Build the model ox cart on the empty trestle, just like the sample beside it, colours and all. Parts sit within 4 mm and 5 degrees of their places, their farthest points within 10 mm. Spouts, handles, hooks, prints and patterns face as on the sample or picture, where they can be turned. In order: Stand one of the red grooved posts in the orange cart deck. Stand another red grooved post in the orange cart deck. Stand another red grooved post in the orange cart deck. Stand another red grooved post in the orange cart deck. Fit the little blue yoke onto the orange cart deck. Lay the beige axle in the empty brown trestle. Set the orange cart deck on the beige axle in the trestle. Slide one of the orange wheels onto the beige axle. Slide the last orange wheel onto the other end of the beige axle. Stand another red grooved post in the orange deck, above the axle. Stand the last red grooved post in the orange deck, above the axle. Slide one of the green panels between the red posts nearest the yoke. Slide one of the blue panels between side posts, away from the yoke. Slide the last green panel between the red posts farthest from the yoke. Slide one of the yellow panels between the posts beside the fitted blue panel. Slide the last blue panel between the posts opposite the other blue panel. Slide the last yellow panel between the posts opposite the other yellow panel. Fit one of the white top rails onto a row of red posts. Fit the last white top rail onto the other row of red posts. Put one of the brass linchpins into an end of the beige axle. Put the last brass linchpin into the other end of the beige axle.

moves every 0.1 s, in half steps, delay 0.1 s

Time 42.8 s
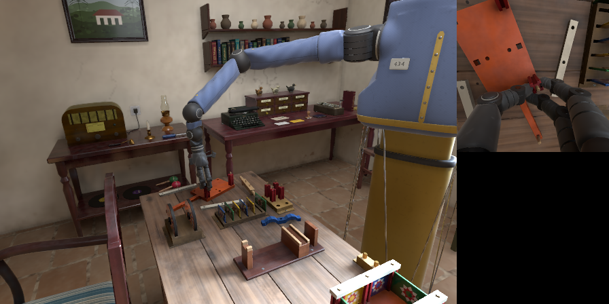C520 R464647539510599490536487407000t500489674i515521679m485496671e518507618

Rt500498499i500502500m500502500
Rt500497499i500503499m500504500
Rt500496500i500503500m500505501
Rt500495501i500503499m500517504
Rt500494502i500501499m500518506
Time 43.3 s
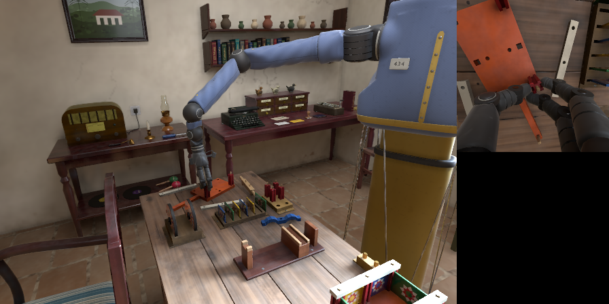C520 R464647539510599490536487407006t500484674i515525679m485500672e518507618

Rt500495502i500498499m500520506
Ri500496499m500511503
Rt500498501i500496500
hold
hold
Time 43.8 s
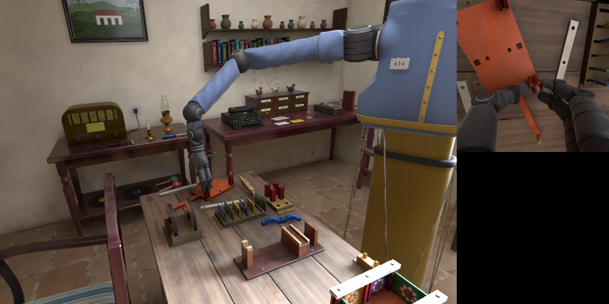C520 R464647539510599490536487407021t500478677i515523678m485521678e518507618

R503486500i500498500
R503472500
R506450500i500498499
R514436497500496500500i500498499
R540438488501484501500i500500499m500500501
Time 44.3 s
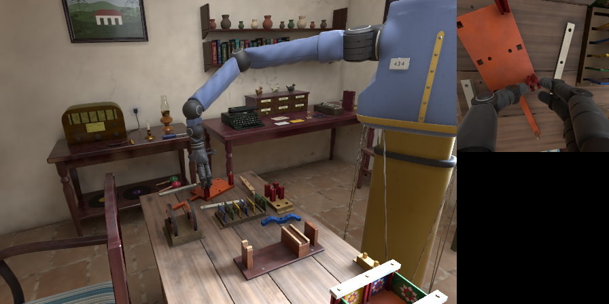C520 R465642539510599490536487408021t500478677i515521678m485521678e519505620

R569456481503470503500i500501500
R582474477503464503500e504488510
R585490477501464501500
R589494476501462501500
R592496476501462501500
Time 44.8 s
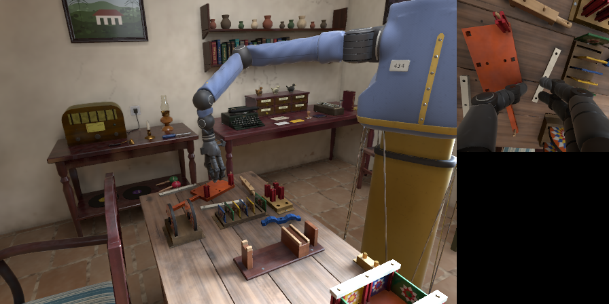C520 R483633534509599494561490421021t500478677i515521678m485521678e522502625

R589500478501462501500
R586498478501462501500
R586498476501464501500
R586498476501464501500
R588498477500462503500e493498487
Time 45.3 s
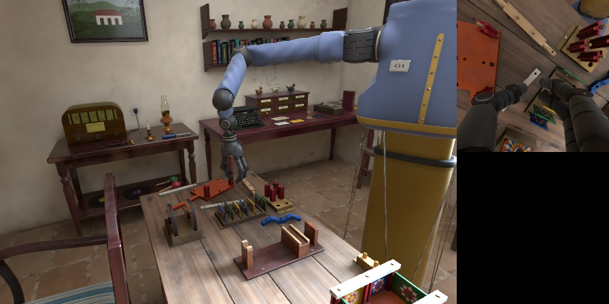C520 R506633528508600499584493446021t500478677i515521678m485521678e521503623

R586498478500464503500
R588498477499464501500
R586500478499464501500
R582500480500466503500
R575502481501468501500
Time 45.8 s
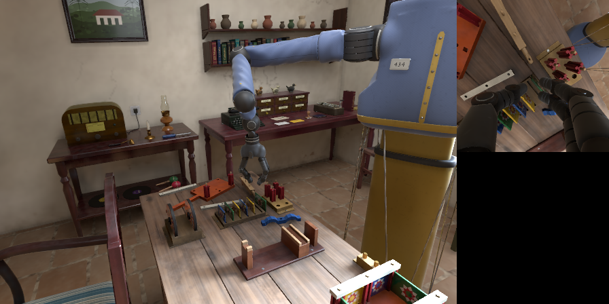C520 R528633522505600501597496478021t500478677i515521678m485521678e518504618

R565504483500472500500
R552508487500478500500
R541510490499484501500
R530512493499490501500e494502492
R517508497500494500500
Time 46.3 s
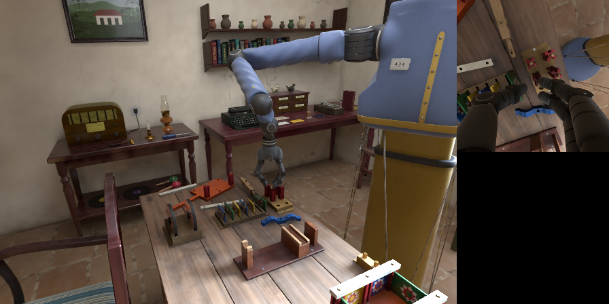C520 R542636518503600502600497498021t500478677i515521678m485521678e515507612

R508504497
hold
hold
hold
hold
hold
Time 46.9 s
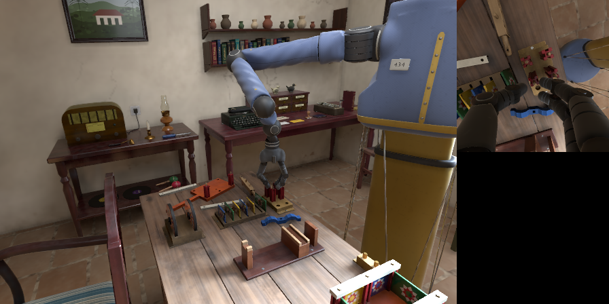C520 R544637518503600502600497501021t500478677i515521678m485521678e514507609

R506506500
R507514501
R506522500
R503524500497500500500
R503520500
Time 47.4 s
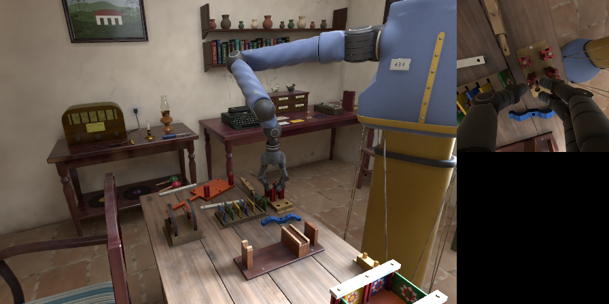C520 R544642518503600501600497501021t500478677i515521678m485521678e514509609

R504512501
R503504500
hold
hold
Rt500505500i500497501m500495500
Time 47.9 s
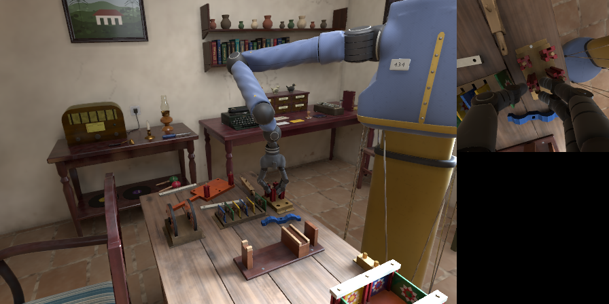C520 R544644518503600501600497501021t500478677i515521678m485521678e514510609

Ri500496501m500494500
R503498500t500505500i500495500m500494500
Ri500497500m500494500
Rt500500499i500499499m500494499
Rm500494499
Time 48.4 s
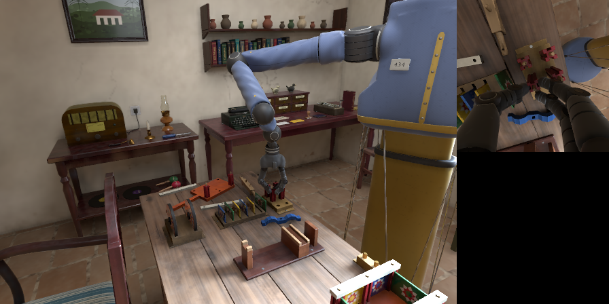C520 R544644518503600501600497501012t500482677i515519679m485514679e514510609

Rm500494500
Rt500501500i500498500m500499500
Rt500505499i500495499m500499499
Rt500508497i500493497m500497497
Rt500510496i500491497m500495497
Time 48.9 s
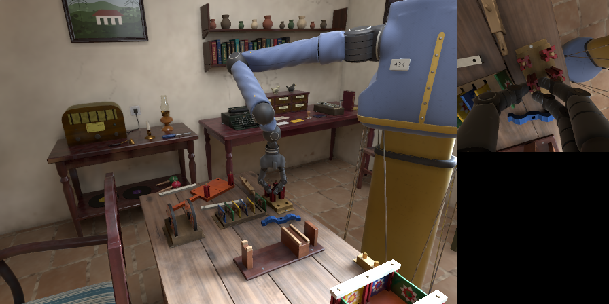C520 R544644518503600501600497501007t500483676i515518678m485508677e514510609

hold
Ri500490497
Rt500507498
hold
R503496500t500509496i500487495m500497499
R503486500t500518492i500480492m500491496
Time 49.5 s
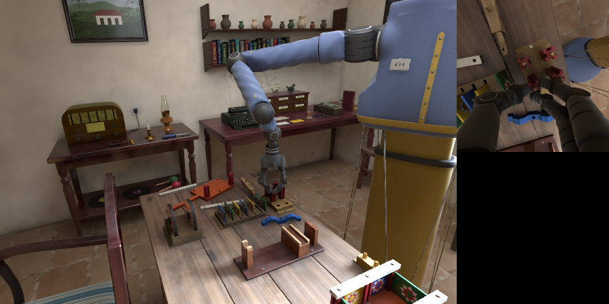C520 R544644518503600501600497501004t500485676i515519679m485504675e514510609

R503472500t500524487i500475489m500487493
R503448500i500474489m500489494
R500428503t500522488i500473488m500492496
R490412513503506500500t500521490i500472488
R477406526503514500500
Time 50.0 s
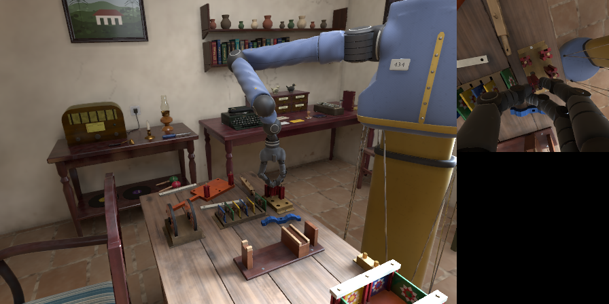C520 R543632518503600500600497500000t500488674i515520679m485496671e516505615

R458426545501522499500e537462573
R440454564503530497500
R430478574503536497500
R427492577503538497500
R427498577501538499500
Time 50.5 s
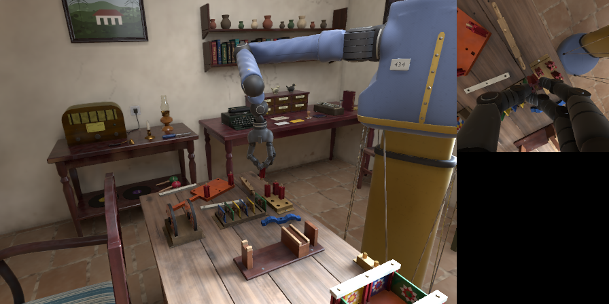C520 R531619531505600501597496478000t500488675i515520679m485496671e525499631

R425496575501538499500i500471487m500494497
R427496577501538499500
R430498577501538499500
R427498577501538499500
R425496578501538499500
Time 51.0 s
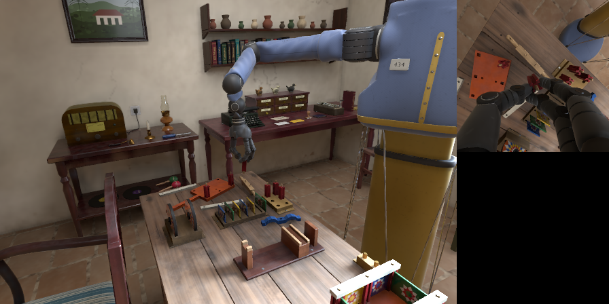C520 R510619552508600499584493446000t500488675i515520679m485496671e538497647

R427496577501538499500
R427498577500538500500
R430510574500538500500e517504514
R432524571500536500500e509508506
R442542561500530500500
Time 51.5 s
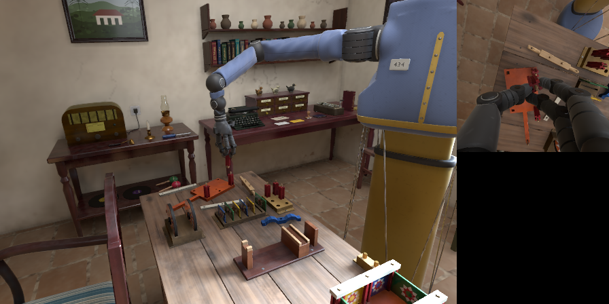C520 R488621574510599495556491418000t500488675i515520679m485496671e545497655

R454554550500524500500
R468558536500518500500
R479552524500512500500
R489540517500508503500
R494526511500506503500
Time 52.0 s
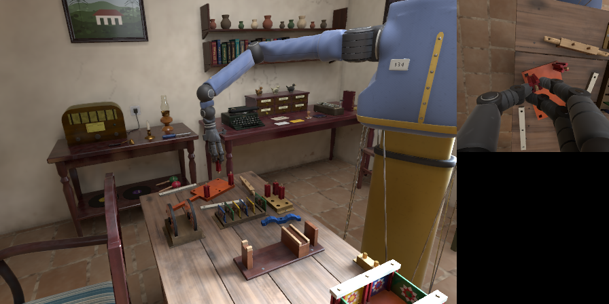C520 R477635585511599493540489409000t500488675i515520679m485496671e542498652

R497512506
R500504503
hold
R503498500t500520490i500470486
hold
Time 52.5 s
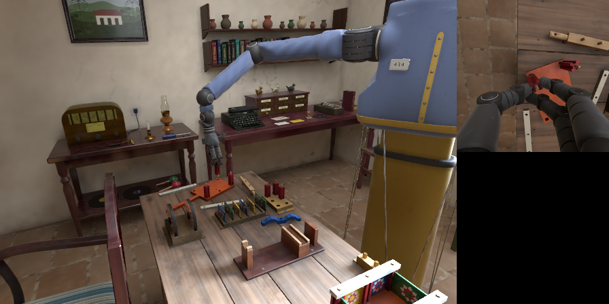C520 R476638587510599493539490408000t500488675i515520679m485496671e541498652

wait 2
R503506500499504499500
R503514503497506497500
R503516503496506499500
R503512503496504499500
hold
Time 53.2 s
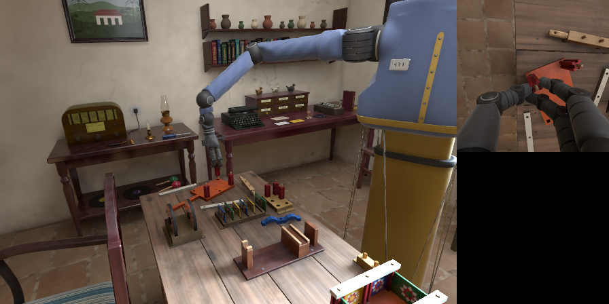C520 R476641587511599491535488407000t500488675i515519679m485496671e541498651

R503500500
R503500500
R503502500
R503504500
R504504499
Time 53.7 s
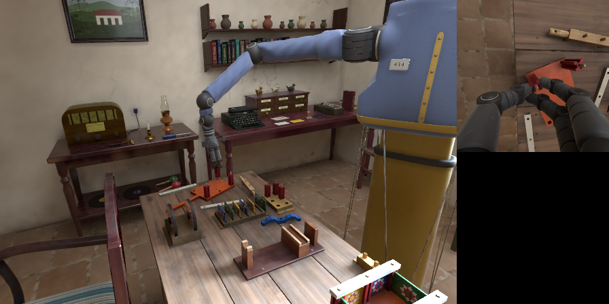C520 R476643587511599490535486407000t500488675i515519679m485496671e540499650

hold
hold
hold
R503502500500502500500
R503508500
R503512500t500520491i500469485
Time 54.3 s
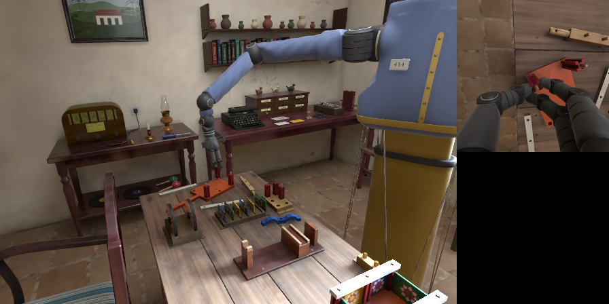C520 R476645587511599490534486407000t500488675i515519679m485496671e540499650

R504514501
R503516503
R503516503
R504514501
R504516504t500523487i500474490
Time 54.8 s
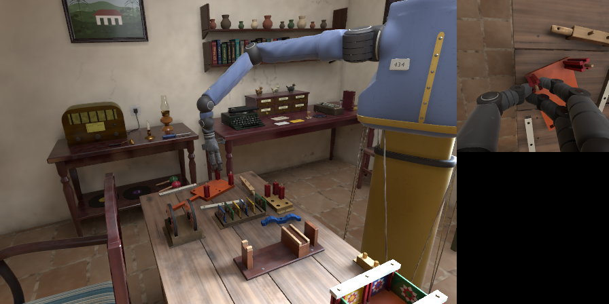C520 R476647587511599490534486407000t500488675i515519678m485496671e539499649

hold
hold
hold
R506510500499500501500
hold
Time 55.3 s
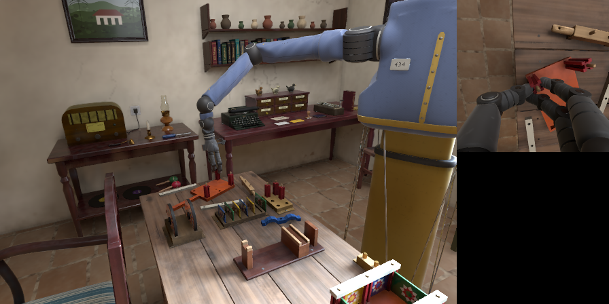C520 R476648587512599489534486407000t500489673i515521679m485496671e539499649

hold
R504506504
R504500504
R503498506t500521489
R501496504
